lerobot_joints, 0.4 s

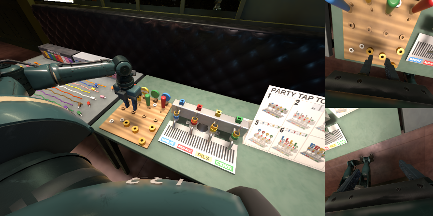R joints 9 111 12 121 -61 97 -147, 309 -368 384, 0 0 -100, 0 -100 0, 110. L joints 61 77 -70 106 81 -83 34, 402 405 149, 0 0 -100, 11 -99 0, 35. Torso joints 437. Base. Head 32 45. Camera 99 43 587, 60 37 -71, 52 -85 0
{"right_j1.pos": 8.9, "right_j2.pos": 110.8, "right_j3.pos": 12.3, "right_j4.pos": 121.1, "right_j5.pos": -61.1, "right_j6.pos": 96.6, "right_j7.pos": -146.5, "right_grip.pos": 100, "left_j1.pos": 61.0, "left_j2.pos": 77.0, "left_j3.pos": -70.5, "left_j4.pos": 105.6, "left_j5.pos": 81.5, "left_j6.pos": -83.3, "left_j7.pos": 34.2, "left_grip.pos": 31, "t1.pos": 436.8, "forward.pos": 0.0, "left.pos": 0.0, "turn_left.pos": 0.0, "pan.pos": 31.6, "tilt.pos": 45.0}

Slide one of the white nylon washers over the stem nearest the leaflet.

{"right_j1.pos": 8.8, "right_j2.pos": 110.8, "right_j3.pos": 12.3, "right_j4.pos": 121.1, "right_j5.pos": -61.1, "right_j6.pos": 96.6, "right_j7.pos": -146.5, "right_grip.pos": 100, "left_j1.pos": 53.5, "left_j2.pos": 86.5, "left_j3.pos": -72.9, "left_j4.pos": 99.7, "left_j5.pos": 84.2, "left_j6.pos": -71.4, "left_j7.pos": 20.1, "left_grip.pos": 31, "t1.pos": 436.8, "forward.pos": 0.0, "left.pos": 0.0, "turn_left.pos": 0.0, "pan.pos": 31.5, "tilt.pos": 45.0}
